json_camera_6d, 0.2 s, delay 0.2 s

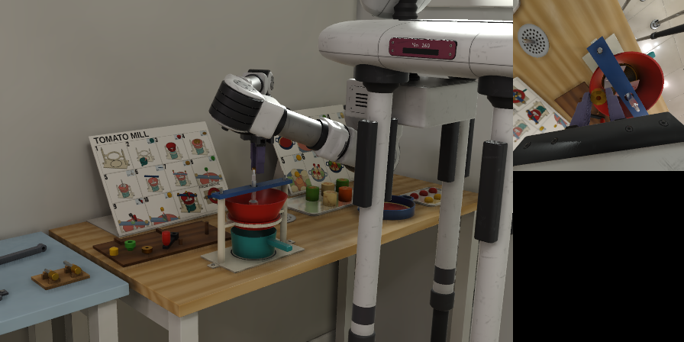R 3 -10 1718, -2 97 24, 34 23 -91, 26. Base. Camera 622, 1 -97 -24
{"arm": {"position": [0.003, -0.010, 1.718], "rotation": [0.939, -0.067, 0.337, 0.343, 0.232, -0.910], "gripper": 0.026}, "base": [0.000, 0.000, 0.000]}

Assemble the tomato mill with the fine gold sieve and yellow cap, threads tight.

{"arm": {"position": [0.073, -0.021, 1.723], "rotation": [0.738, -0.155, 0.657, 0.675, 0.188, -0.713], "gripper": 0.000}, "base": [0.000, 0.000, 0.000]}
